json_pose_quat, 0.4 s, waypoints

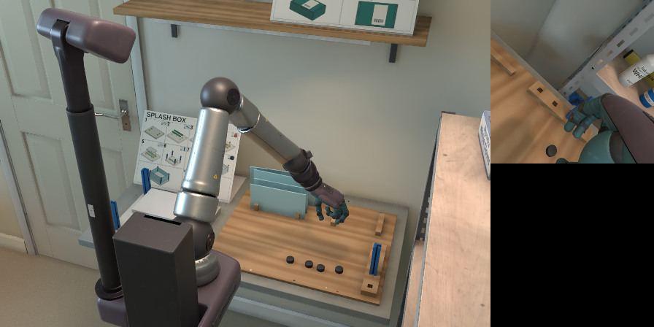R 499 -259 188, 0 -1 -100, 15 -99 1, 34, tips 15 22 124, 24 71 125, 6 71 125, -10 40 66, -21 40 59. Base. Camera -816 -474 1202, 80 30 -53, 35 -94 -1
{"arm": {"position": [0.499, -0.259, 0.188], "rotation": [0.004, 0.997, 0.075, -0.001], "gripper": 0.034, "thumb": [0.015, 0.022, 0.124], "index": [0.024, 0.071, 0.125], "middle": [0.006, 0.071, 0.125], "ring": [-0.010, 0.040, 0.066], "little": [-0.021, 0.040, 0.059]}, "base": [0.000, 0.000, 0.000]}

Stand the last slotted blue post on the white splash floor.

{"arm": {"position": [0.472, -0.417, 0.179], "rotation": [0.004, 1.000, 0.016, 0.001], "gripper": 0.033, "thumb": [0.015, 0.023, 0.124], "index": [0.023, 0.072, 0.125], "middle": [0.007, 0.070, 0.125], "ring": [-0.010, 0.040, 0.065]}}
